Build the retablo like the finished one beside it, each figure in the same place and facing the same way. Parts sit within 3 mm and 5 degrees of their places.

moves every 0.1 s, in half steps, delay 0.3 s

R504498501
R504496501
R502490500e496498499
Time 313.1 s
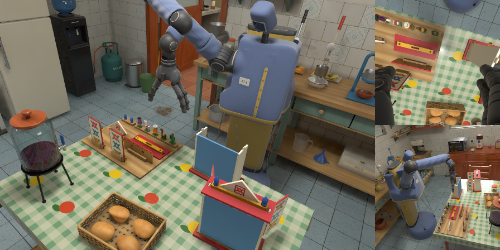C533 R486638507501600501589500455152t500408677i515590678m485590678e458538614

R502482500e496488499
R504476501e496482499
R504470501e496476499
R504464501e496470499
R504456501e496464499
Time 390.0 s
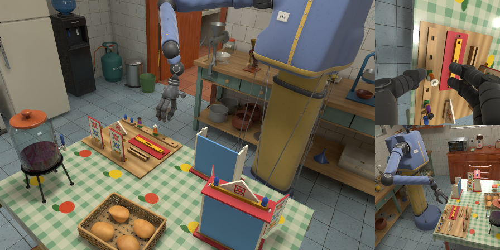C533 R475683547486596477445473421040t500468676i515530678m485530678e475559668

R496522501
hold
hold
R503498497
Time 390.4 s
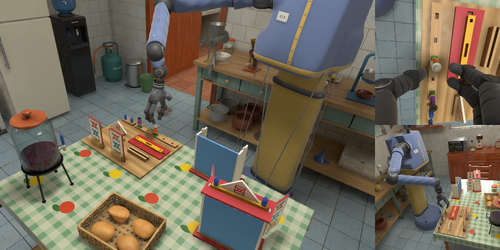C533 R467689549493599489441487420040t500468676i515530678m485530678e473560659

hold
hold
R502506500
R504518501502500500500
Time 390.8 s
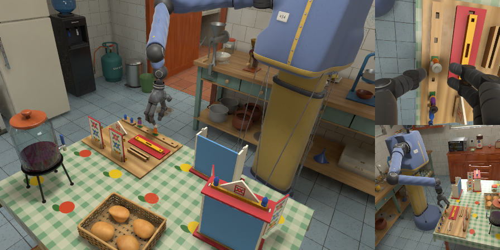C533 R467689549493599489441487420040t500468676i515530678m485530678e472560659

R504534499
R502546499e502522486
R502548500e503524488
R504540501t500504500i500496500m500496500e502520490
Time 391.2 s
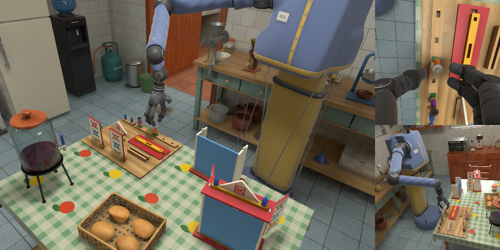C533 R467693549493599490441488420040t500468676i515530678m485530678e472563657

R502528500i500495500m500495500
R502516500t500504500i500495500m500495500
R504506501t500501500i500499500m500499500
Rt500505499i500496499m500496499
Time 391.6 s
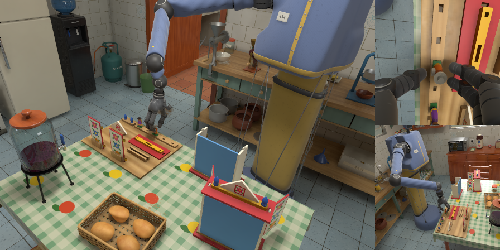C533 R467703549493599490441488420035t500471676i515528678m485528678e473566655

R502498500t500501500i500499500m500499500
Rt500505499i500496499m500496499
Rt500503501i500496501m500496501
Rm500496500
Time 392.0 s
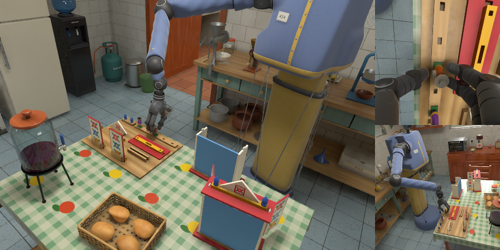C533 R467704549493599490441488420029t500474676i515525678m485525678e473567655

Rt500503501i500496501m500496501
Rt500505500i500495500m500495500
Rt500505500i500494500m500495500
Rt500505500i500494500m500494500
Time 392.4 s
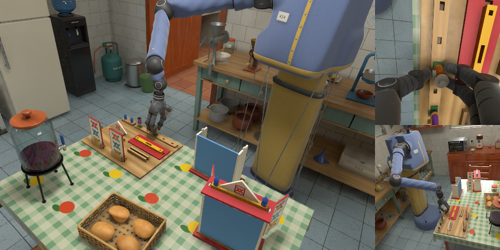C533 R467704549493599490441488420021t500477677i515521679m485520678e473567655

Rt500500499i500498500m500499500
Rt500505498i500497498m500497498
Rt500510496i500494497m500494497
Rt500513495i500491496m500491496
